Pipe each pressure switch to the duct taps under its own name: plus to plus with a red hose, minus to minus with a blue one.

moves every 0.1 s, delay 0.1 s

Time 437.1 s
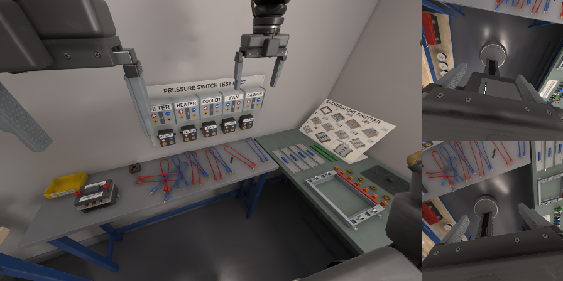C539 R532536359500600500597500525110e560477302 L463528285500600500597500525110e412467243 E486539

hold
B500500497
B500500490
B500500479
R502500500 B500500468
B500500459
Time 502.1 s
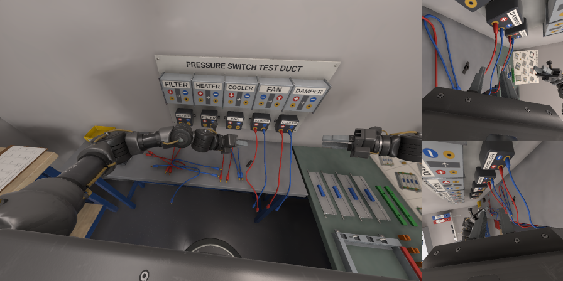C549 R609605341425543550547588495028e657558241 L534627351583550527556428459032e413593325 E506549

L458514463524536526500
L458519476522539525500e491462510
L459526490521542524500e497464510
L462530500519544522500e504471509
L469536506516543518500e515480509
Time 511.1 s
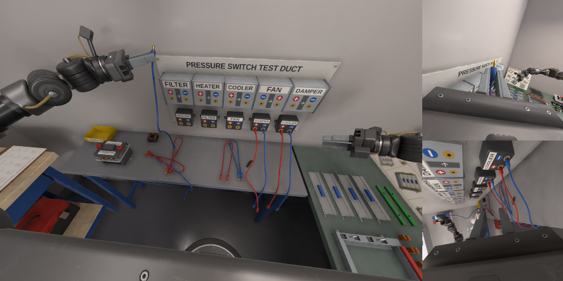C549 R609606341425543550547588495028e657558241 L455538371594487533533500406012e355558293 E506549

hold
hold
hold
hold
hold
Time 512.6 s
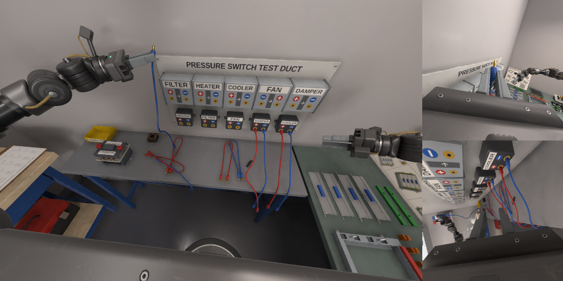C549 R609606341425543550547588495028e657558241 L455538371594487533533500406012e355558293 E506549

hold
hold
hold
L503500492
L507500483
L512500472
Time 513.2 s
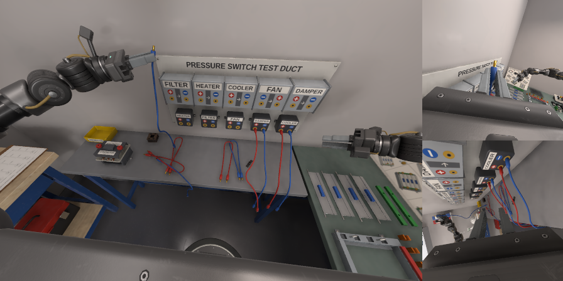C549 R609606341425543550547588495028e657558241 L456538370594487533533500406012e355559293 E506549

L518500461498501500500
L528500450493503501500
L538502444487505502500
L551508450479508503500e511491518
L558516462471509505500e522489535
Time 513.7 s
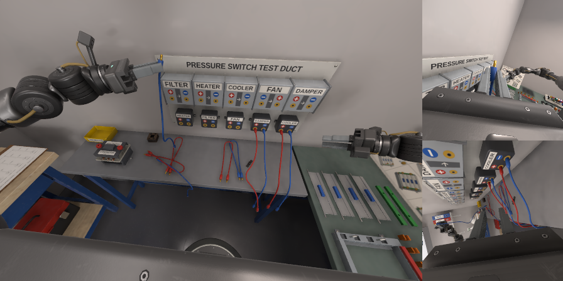C549 R609605341425543550547588495028e658558241 L467539349595491531530491405012e352558289 E506549

L558531475464507507500
L551545483462503509500
L540556490462499510500
L529564494463494510500
L521571497466489509500e527512524
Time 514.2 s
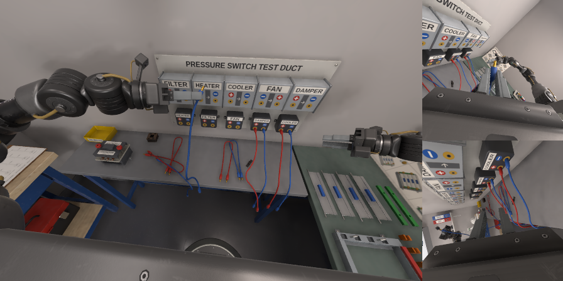C549 R609605341425543550547588495028e657558241 L493556336596518520527441424012e366555307 E506549

L516575499472486508500e525517519
L512576500479485507500
L508577499484485506500
L504578498486485505500
L500577499487485504500
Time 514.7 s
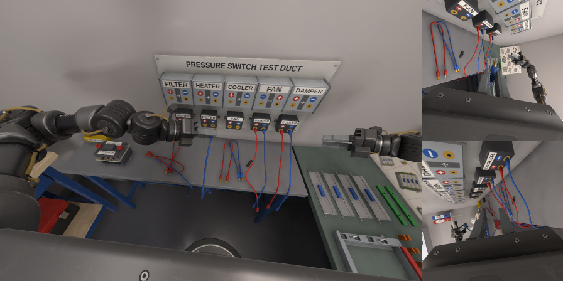C549 R609605341425543550547588495028e657558241 L502594335587541528549420465012e378567316 E506549

L494573508488486503500e506544489
L489564522490488502500e502532488
L490546545493492501500e504516496
L495525564e511502507
L500512572e519495515
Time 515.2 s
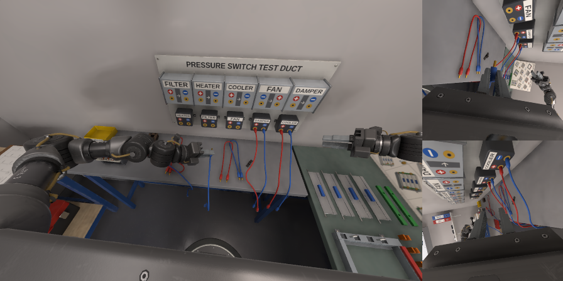C549 R609605341425543550547588495028e657558242 L500628344578551537557418493012e382586313 E506549

L503507568e523494517
L504505556e523495516
L503502545e521496514
L501501529e514497509
L501499518
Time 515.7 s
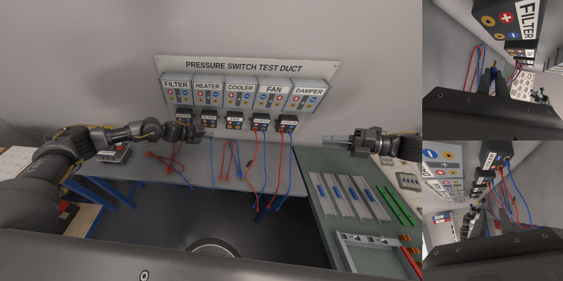C549 R609605341425543550547588495028e657558241 L500633375578551536557418493012e392584320 E506549

L500499509
L500500504500499500500
hold
hold
hold
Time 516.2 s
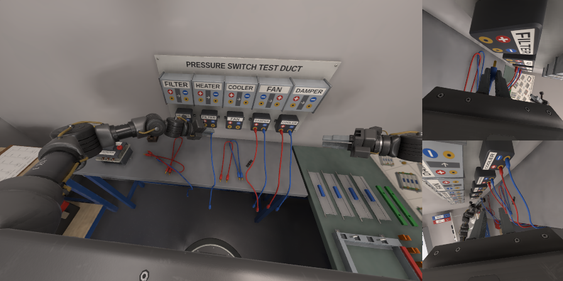C549 R609605341425543550547588495028e657558241 L501633380577551537557418494012e395584322 E506549

hold
hold
hold
hold
hold
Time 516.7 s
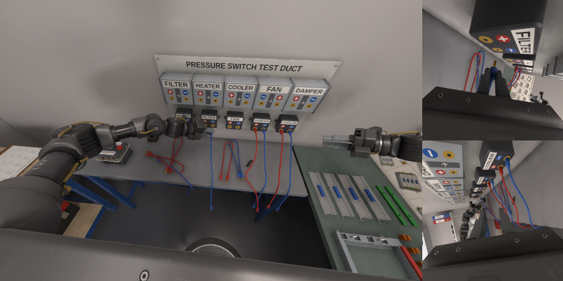C549 R609605341425543550547588495028e657558241 L501633380577551537557418494012e395584322 E506549

hold
hold
hold
hold
hold
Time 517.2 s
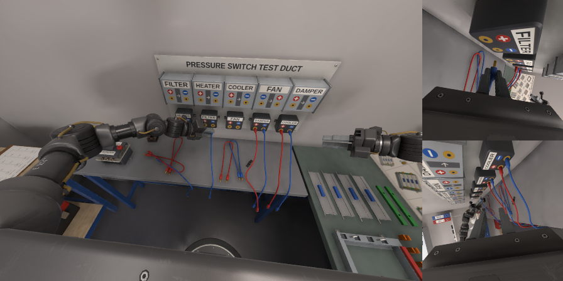C549 R609605341425543550547588495028e657558241 L501633380577551537557418494012e395584322 E506549

hold
hold
hold
hold
hold
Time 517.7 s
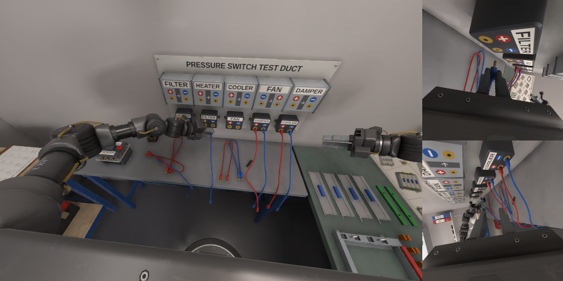C549 R609605341425543550547588495028e657558241 L501633380577551537557418494012e395584322 E506549

hold
hold
hold
hold
hold
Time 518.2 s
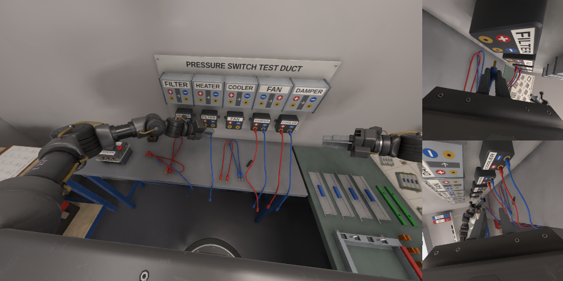C549 R609605341425543550547588495028e657558241 L501633380577551537557418494012e395584322 E506549

hold
hold
hold
hold
hold
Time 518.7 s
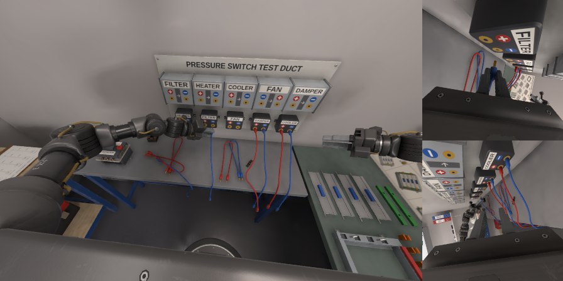C549 R609605341425543550547588495028e657558241 L501633380577551537557418494012e395584322 E506549

L501500505502498500500
L501500509503495500500
L501500511
L501499510501498499500
L501499508
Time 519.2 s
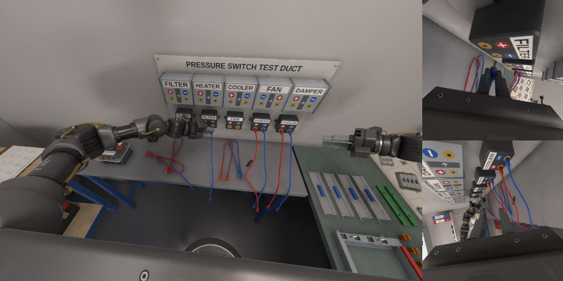C549 R609605341425543550547588495028e657558241 L501633384576550542557418494012e396585322 E506549

L500500506501500500500
L500499506
L501499507
L501500508
L501499509
